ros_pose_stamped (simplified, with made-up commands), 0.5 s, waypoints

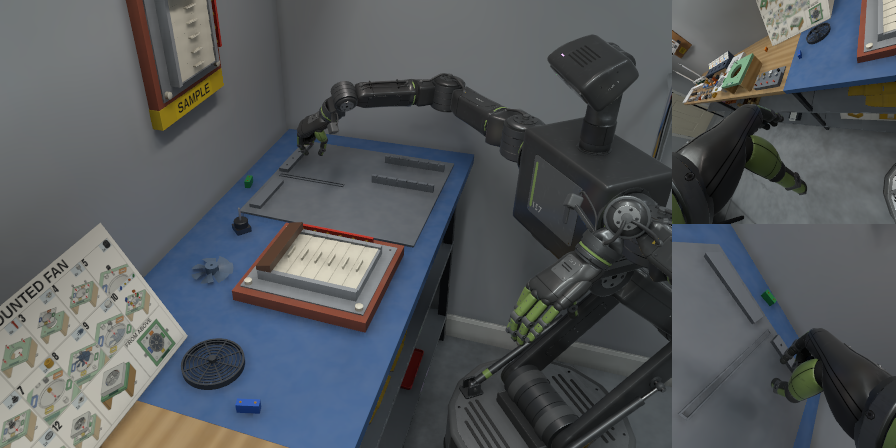R 443 -656 882, -13 -24 -96, 89 -46 -1, 15, tips 15 26 124, 16 68 126, 6 44 75, -10 40 66, -21 39 60. L 321 299 1001, 0 0 -100, -100 0 0, 96, tips 15 12 123, 21 -106 124, 4 -106 125, -13 -107 122, -28 -104 102. Base. Camera 881 940 1744, -25 -79 -56, -95 32 -3
right_pose: {position: {x: 0.4435, y: -0.6560, z: 0.8820}, orientation: {x: 0.845, y: 0.516, z: -0.120, w: 0.068}}
right_gripper: {position: 0.0148}
right_thumb: {thumb_x: 0.0153, thumb_y: 0.0260, thumb_z: 0.1241}
right_index: {index_x: 0.0155, index_y: 0.0679, index_z: 0.1256}
right_middle: {middle_x: 0.0058, middle_y: 0.0436, middle_z: 0.0746}
right_ring: {ring_x: -0.0099, ring_y: 0.0399, ring_z: 0.0663}
right_little: {little_x: -0.0211, little_y: 0.0395, little_z: 0.0595}
left_pose: {position: {x: 0.3208, y: 0.2995, z: 1.0008}, orientation: {x: 0.707, y: -0.707, z: -0.001, w: 0.000}}
left_gripper: {position: 0.0960}
left_thumb: {thumb_x: 0.0151, thumb_y: 0.0120, thumb_z: 0.1231}
left_index: {index_x: 0.0211, index_y: -0.1057, index_z: 0.1242}
left_middle: {middle_x: 0.0040, middle_y: -0.1062, middle_z: 0.1253}
left_ring: {ring_x: -0.0125, ring_y: -0.1069, ring_z: 0.1215}
left_little: {little_x: -0.0281, little_y: -0.1044, little_z: 0.1022}
base: {forward: 0.0000, left: 0.0000, turn_left: 0.000}

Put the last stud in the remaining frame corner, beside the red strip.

right_pose: {position: {x: 0.4253, y: -0.8115, z: 0.8689}, orientation: {x: 0.892, y: 0.426, z: -0.130, w: 0.075}}
right_gripper: {position: 0.0146}
right_thumb: {thumb_x: 0.0154, thumb_y: 0.0258, thumb_z: 0.1241}
right_index: {index_x: 0.0154, index_y: 0.0675, index_z: 0.1255}
right_middle: {middle_x: 0.0062, middle_y: 0.0433, middle_z: 0.0744}
right_ring: {ring_x: -0.0099, ring_y: 0.0398, ring_z: 0.0662}
right_little: {little_x: -0.0213, little_y: 0.0396, little_z: 0.0594}
left_pose: {position: {x: 0.3209, y: 0.2991, z: 1.0008}, orientation: {x: 0.707, y: -0.707, z: -0.001, w: 0.000}}
base: {forward: 0.0001, left: 0.0000, turn_left: 0.000}
